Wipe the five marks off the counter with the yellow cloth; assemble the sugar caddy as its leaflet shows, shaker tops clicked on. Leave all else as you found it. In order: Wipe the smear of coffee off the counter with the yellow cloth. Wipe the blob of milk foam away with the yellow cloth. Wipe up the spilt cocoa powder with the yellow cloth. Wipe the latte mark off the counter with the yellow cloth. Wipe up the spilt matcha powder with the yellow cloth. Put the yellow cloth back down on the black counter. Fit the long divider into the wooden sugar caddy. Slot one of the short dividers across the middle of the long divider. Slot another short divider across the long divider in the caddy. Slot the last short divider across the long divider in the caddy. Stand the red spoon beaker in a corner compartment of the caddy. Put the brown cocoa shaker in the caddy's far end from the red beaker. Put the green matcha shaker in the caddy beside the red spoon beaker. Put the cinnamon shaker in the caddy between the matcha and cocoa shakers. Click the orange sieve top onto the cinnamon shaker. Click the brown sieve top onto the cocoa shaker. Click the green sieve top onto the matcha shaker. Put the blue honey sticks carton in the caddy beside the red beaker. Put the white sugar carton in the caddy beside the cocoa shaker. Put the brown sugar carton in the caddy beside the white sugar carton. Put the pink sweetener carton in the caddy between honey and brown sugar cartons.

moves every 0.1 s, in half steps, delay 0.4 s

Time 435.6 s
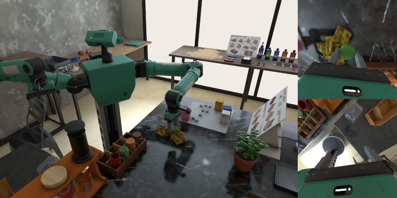C529 R371628465500600500413500450110e293595510 L527690494500600500435500424050e573627577

L403480450500526502500
L403480450498526500500
L403480450498526500500
L403480450500524500500
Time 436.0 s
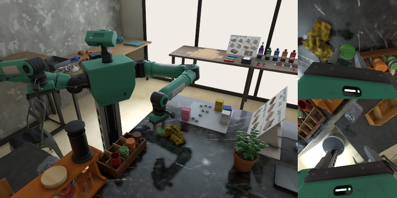C529 R371628465500600500413500450110e293595510 L506686483500600500422500438050e563625559

L401480449500526502500
L403480450500526502500
L407482451498524500500
L414486454498522500500
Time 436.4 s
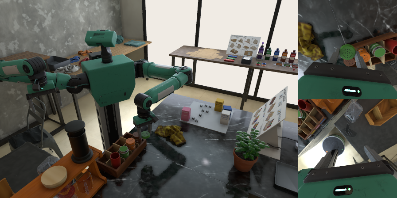C529 R371628465500600500413500450110e293595510 L486682471500600500412500453050e549623543

L438502468498516500500
L465518483500510502500
L487516495
hold
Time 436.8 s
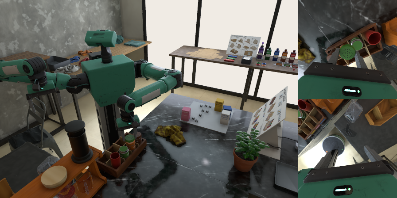C529 R371628464500600500413500450110e293595510 L466679460500600500405500469050e531622530

L501500504498500500500
hold
hold
hold
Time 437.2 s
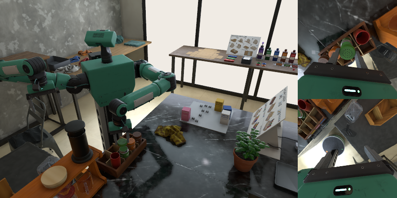C529 R371628464500600500413500450110e293595510 L459681456500600500403500476050e522624525

hold
L503496503
L505496505
hold
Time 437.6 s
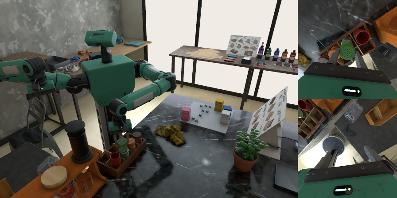C529 R371628465500600500413500450110e293595510 L459681456500600500403500476050e522624525

hold
hold
L503508503498500508500
L506516501496500516500
L508524502496500517500
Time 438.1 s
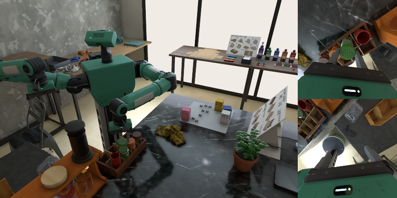C529 R371628465500600500413500450110e293595510 L460681456500600500403500476050e523624525

L506528501496500516500e522522510
L503530503e510520502
L499526504
L495516503
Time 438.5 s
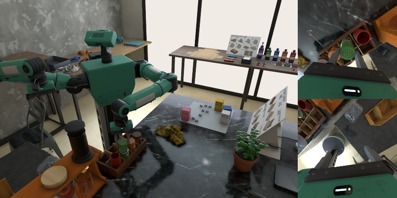C529 R371628465500600500413501450110e293595510 L460683456495600499403495476050e526626526

L494508501
L496502501501500494500
L499502504503500488500
L501502504502500484500
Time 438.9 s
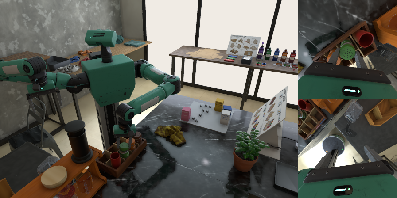C529 R371628465500600500413500450110e293594510 L461689456488599497404488476050e529631527

L505504503502500484500
L503502503503500488500
L503498503
hold
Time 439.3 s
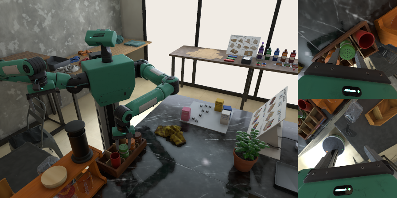C529 R371628465500600500413500450110e293595510 L460691456492600498403492476050e526630526

hold
L501506504
L501516502
L501522502
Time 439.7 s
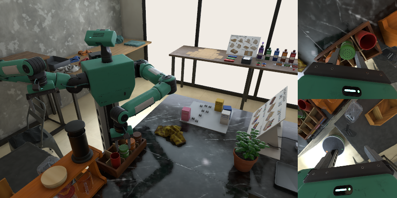C529 R371628464500600500413500450110e293594510 L460691456500600500403500476050e523629524

L501526502
L501528502
hold
hold
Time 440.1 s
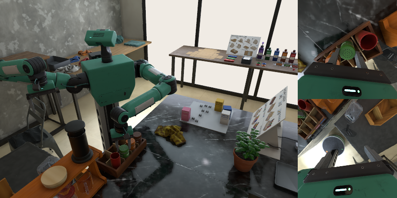C529 R371628465500600500413500450110e293594510 L460692456500600500403500476050e523629524

hold
L501514502
L501502502
L501492504
L501484504
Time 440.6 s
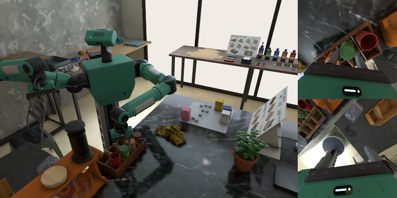C529 R371628465500600500413500450110e293594509 L460693456500600499403500476050e523630524

hold
L501488504
hold
hold
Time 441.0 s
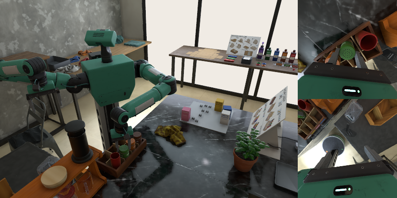C529 R371629464500600501413501450110e293594510 L460693456500600500403500476050e523629524

hold
hold
L497506503
L495514503500500500510
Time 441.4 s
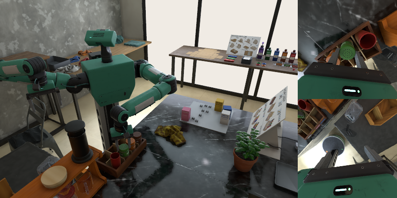C529 R371628465500600500413500450110e293594510 L460691456500600500403500476050e523628524

L497512503500500500506
L500502502
hold
L501494504
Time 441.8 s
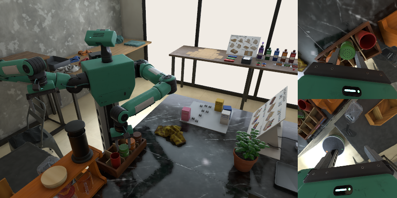C529 R371628465500600500413500450110e293594510 L460691456500600500403500476050e523629524

L505472505
L514448510
L545448527500492500500
L577466548500486502500
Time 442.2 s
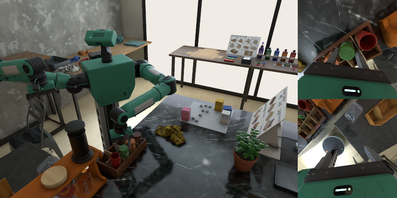C529 R371628465500600500413500450110e293594510 L459693456500600500403500476056e522630524

L599484559500482502500
L603494560500482500500
L601500560500482498500
L599500559500482500500e576492568
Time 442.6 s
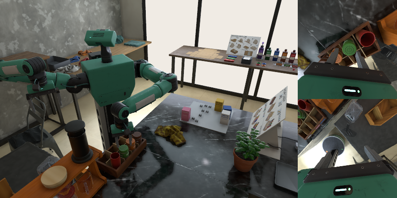C529 R371628464500600500413501450110e293594510 L463685458500600500403500474056e526625526

L598500561502480500500e575496574
L600500562502480500500e570500577
L603502560500482500500
L603502560500482500500
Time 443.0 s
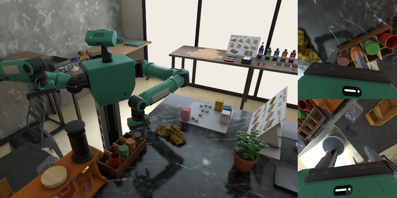C529 R371628465500600500413500450110e293595510 L484683470500600499408500462056e545624539

L601500560500482500500
L600500562500482498500
L599500559500482498500
L601500560502482500500e538502588
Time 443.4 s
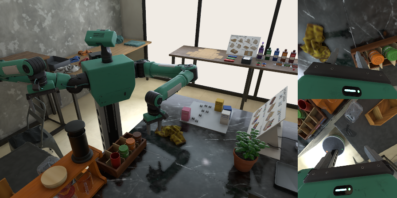C529 R371628465500600500413501450110e293595510 L504684482500600499414499449056e561624556

L603500560502482500500
L601500560500482500500
L601500560500482500500
L601500560500482500500
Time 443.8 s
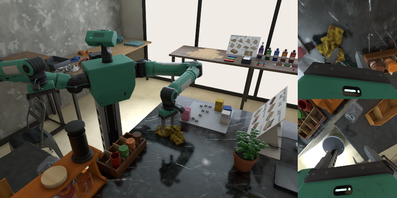C529 R371628465500600500413501450110e293595510 L525684494500600499421500439056e572625574

L599500559500482500500e514508578
L599502559500480498500e510504577
L601500560500482498500e507506574
L601500560500482500500e504510569
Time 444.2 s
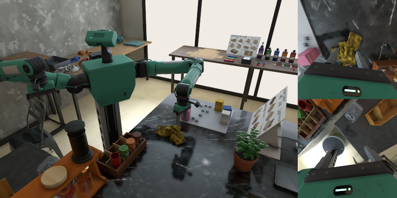C529 R371628465500600500413500450110e293595510 L546685506499600500430499429056e578627594

L601500560500482500500e501508562
L599500559500482500500
L599500559500482500500
L599500559500480498500
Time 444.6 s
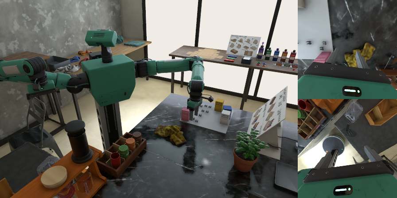C529 R371628465500600500413500450110e293595510 L567685518500600500440500420056e581628610

L599500559500482498500
L597500557500482500500
L599500557500482500500
L597500559500482498500e498500518
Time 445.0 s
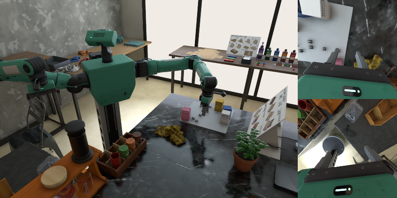C529 R371628465500600500413500450110e293595510 L588685530499600500451499413056e581630623

L597500559500482498500e497494514
L595500556500482498500
L579500546498484500500
L557498535498490500500
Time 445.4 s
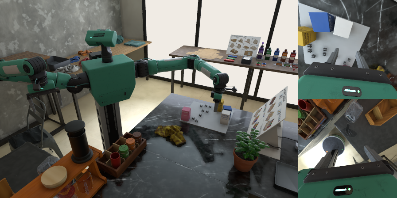C529 R371628465500600500413500450110e293595510 L609686542499600500463500407056e580632631

L530498520500494498500
hold
hold
hold
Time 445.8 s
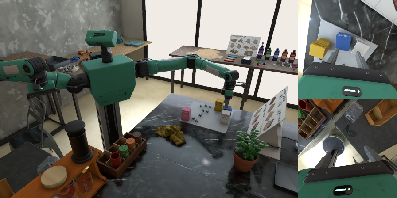C529 R371628465500600500413500450110e293595510 L628686554499600500475500403056e579632633

hold
hold
L496498499
hold
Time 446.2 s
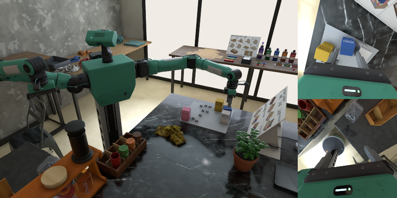C529 R371628465500600500413500450110e293595510 L632686556500600500477500403056e579632633

hold
hold
L495520503
L495542505500502502500
L497550505
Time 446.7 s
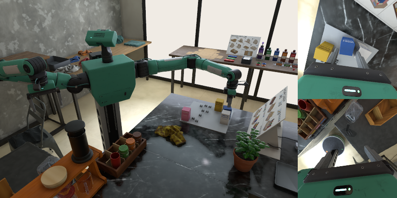C529 R371628465500600500413500450110e293595510 L632686556500600500477500403056e579632633

L500542502
L498524500
hold
hold
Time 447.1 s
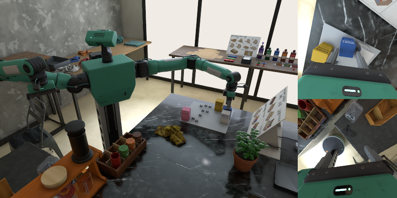C529 R371628465500600500413500450110e293595510 L631692556499600500476500403056e579633633

L497496503500500498492
hold
hold
hold
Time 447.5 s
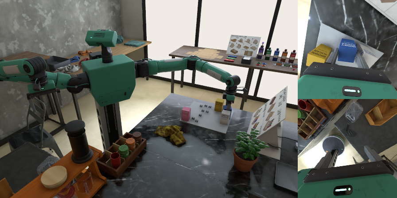C529 R371628465500600500413500450110e293595510 L631697556499600500476500403056e579635633

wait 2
L498470501
L498440501
L498408500
L494396501
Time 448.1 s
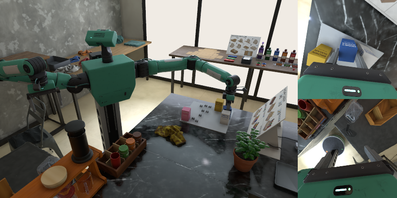C529 R371628465500600500413500450110e293595510 L631697556500600500476500403051e579635633

L479394493
L457410481500502500500e500476490
L430444464500504500500e500480492
L411476453500504500500e499486494
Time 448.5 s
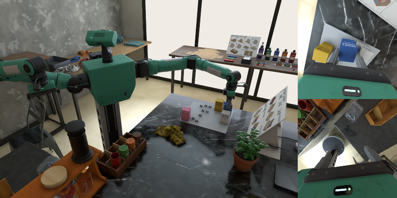C529 R372628465500600500413500450110e293595510 L631687556500600500476500403051e579633633

L401496451500504500500e500496490
L399498451500504500500
L397498450500506502500
L397498448
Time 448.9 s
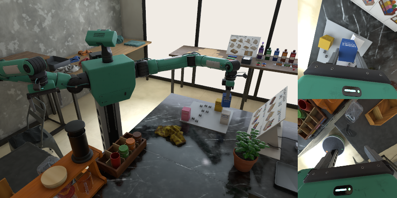C529 R371628465500600500413500450110e293595510 L623669552500600500475500403051e579628632

L397498448500504500500
L401496449500504500500
L399496449500506500500e504484451
L397498448e503484447
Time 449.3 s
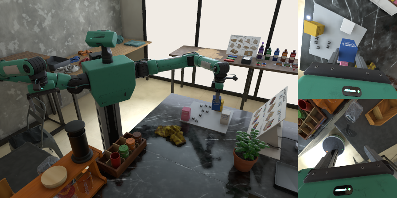C529 R371628465500600500413500450110e293595510 L603668541500600500472500404051e579628630

L399498449500504502500e500482440
L401498451500504502500
L401496451500506500500
L399498451
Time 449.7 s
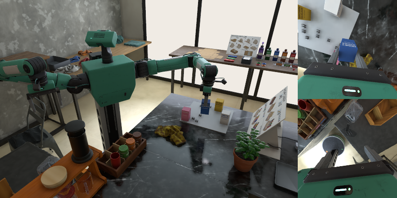C529 R371628465500600500413500450110e293595510 L582668530500600500469500405051e580626622

L401498449500504500500
L401496449500504500500e484480416
L401496451500506500500e480480415
L399496451e476482414
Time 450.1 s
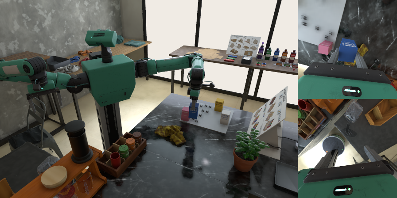C529 R371628465500600500413500450110e293595510 L562668519500600500466500406051e580623609

L399496449500504502500e472486413
L401496449500504502500e466486411
L401498449500506500500e462490410
L401498451e456488411
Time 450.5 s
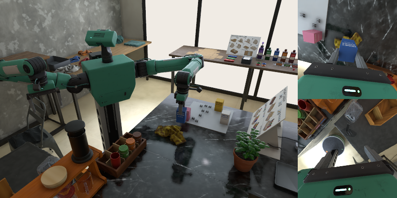C529 R371628465500600500413500450110e293595510 L541668508500600500463501407051e577619593

L401498451498504500500
L401496451498504501500
L403496452500506502500
L403498452
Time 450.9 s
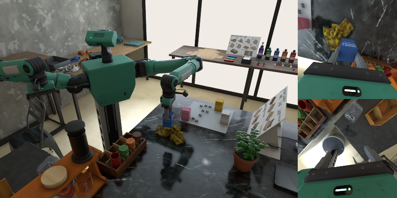C529 R371628465500600500413500450110e293595510 L520668496500600501460501408051e570616574

L403498452500504500500e427492418
L401496449498504500500e424490424
L403496452498506500500e421494429
L401498451e414500430
